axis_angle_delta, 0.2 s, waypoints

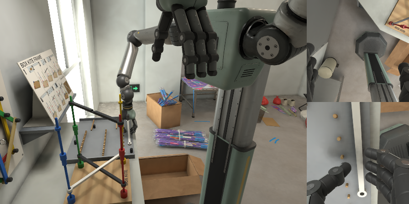R 287 -420 50, 0 -1 -100, -95 33 0, 21, tips 0 -20 144, 23 19 147, 0 19 147, -23 19 147. L 441 258 603, 0 0 -100, 0 -100 0, 126, tips 0 76 145, 23 -74 147, 0 -74 147, -23 -74 147. Base. Camera 658 570 670, -44 -81 -38, -88 47 2

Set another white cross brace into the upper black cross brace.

right position: -0.3 0.0 -1.6; rotation: 0.62 0.79 0.00 0.6; gripper: 2.1; thumb: 0.0 0.0 0.0; index: 0.0 0.0 0.0; middle: 0.0 0.0 0.0; ring: 0.0 0.0 0.0
left position: 0.0 0.0 0.0; rotation: -0.89 -0.46 -0.01 0.1
base: 0.0 0.0 0.0
